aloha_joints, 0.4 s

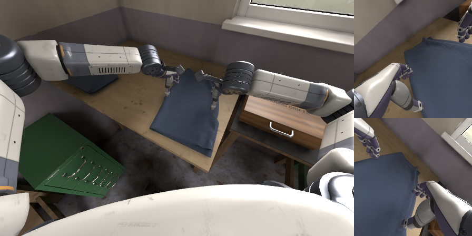R joints 73 59 -72 132 48 -96 90, 485 -232 71, 4 5 -100, 92 -39 2, 78, tips 15 0 125, 21 93 125, 4 93 126, -12 94 122, -28 95 107. L joints 103 17 -109 90 74 -45 54, 599 -59 63, -1 -6 -100, -85 53 -2, 80, tips 15 1 124, 22 -94 125, 4 -95 125, -13 -95 122, -28 -96 107. Torso joints 546. Base. Head -9 54. Camera 122 -11 469, 58 -9 -81, -15 -99 0
[1.798, 0.289, -1.910, 1.571, 1.296, -0.787, 0.935, 0.83, 0.015, 0.001, 0.124, 0.022, -0.094, 0.125, 0.004, -0.095, 0.125, -0.013, -0.095, 0.122, -0.028, -0.096, 0.107, 1.273, 1.034, -1.248, 2.302, 0.832, -1.679, 1.565, 0.81, 0.015, 0.000, 0.125, 0.021, 0.093, 0.125, 0.004, 0.093, 0.126, -0.012, 0.094, 0.122, -0.028, 0.095, 0.107, 0.546, 0.000, 0.000, 0.000, -0.151, 0.940]

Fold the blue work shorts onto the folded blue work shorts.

[1.780, 0.284, -1.932, 1.561, 1.291, -0.753, 0.934, 0.84, 0.015, 0.001, 0.124, 0.021, -0.094, 0.125, 0.004, -0.095, 0.125, -0.013, -0.095, 0.121, -0.028, -0.096, 0.107, 1.234, 1.018, -1.270, 2.313, 0.782, -1.689, 1.629, 0.81, 0.015, 0.000, 0.124, 0.021, 0.093, 0.125, 0.004, 0.094, 0.126, -0.012, 0.094, 0.122, -0.028, 0.095, 0.107, 0.547, 0.000, 0.000, 0.000, -0.148, 0.940]
